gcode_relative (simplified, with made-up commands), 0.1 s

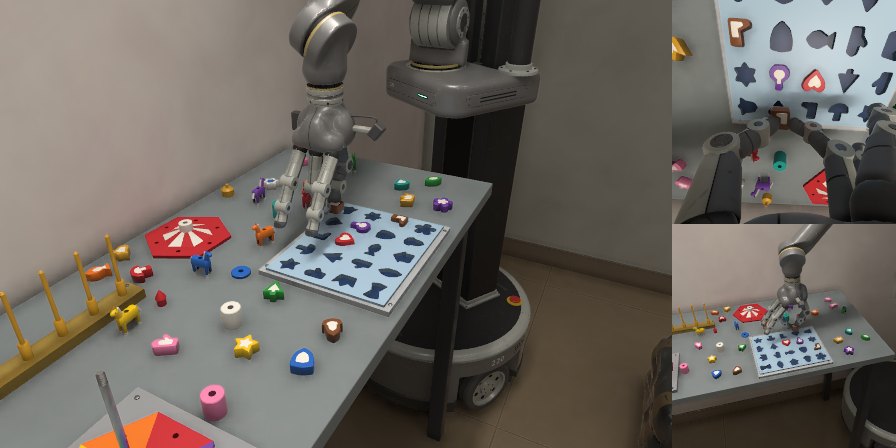R 529 306 866, -1 0 -100, 84 54 -1, 11, tips 0 -19 176, 30 111 167, 0 16 178, -30 111 168. Base. Camera 910 1042 1278, -41 -77 -49, -88 48 -2

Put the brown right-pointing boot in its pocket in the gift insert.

G91 G1 X10.5 Y7.2 Z-5.3 A0.0 B-0.1 C-0.3 S0.0
